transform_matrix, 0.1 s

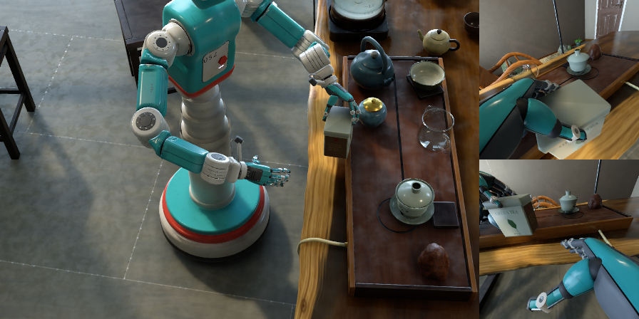R 452 -121 85, -22 81 -54, 97 26 0, 63, tips 10 -15 77, 14 75 80, 3 77 79, -8 78 76, -19 76 62. L 501 61 151, 42 -52 -74, -83 -55 -9, 61, tips 9 7 81, 13 -64 83, 2 -63 83, -8 -63 80, -19 -74 64. Camera 1286 -874 1507, -49 39 -78, 66 75 -4
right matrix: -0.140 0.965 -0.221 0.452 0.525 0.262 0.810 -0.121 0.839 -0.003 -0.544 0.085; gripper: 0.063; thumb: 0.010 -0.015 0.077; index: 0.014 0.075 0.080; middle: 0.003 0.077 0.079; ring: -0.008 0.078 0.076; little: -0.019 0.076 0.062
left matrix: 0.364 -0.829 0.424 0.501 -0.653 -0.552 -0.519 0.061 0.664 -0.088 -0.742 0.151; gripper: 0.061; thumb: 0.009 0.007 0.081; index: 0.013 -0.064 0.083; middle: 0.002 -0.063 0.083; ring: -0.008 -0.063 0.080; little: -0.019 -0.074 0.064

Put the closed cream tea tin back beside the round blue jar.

right matrix: -0.141 0.965 -0.221 0.452 0.526 0.262 0.809 -0.121 0.839 -0.003 -0.544 0.085; thumb: 0.010 -0.016 0.077; index: 0.014 0.077 0.078
left matrix: 0.385 -0.809 0.444 0.544 -0.635 -0.582 -0.509 0.069 0.670 -0.086 -0.738 0.151; gripper: 0.046; thumb: 0.009 -0.007 0.083; index: 0.013 -0.057 0.084; middle: 0.002 -0.055 0.083; ring: -0.008 -0.057 0.081
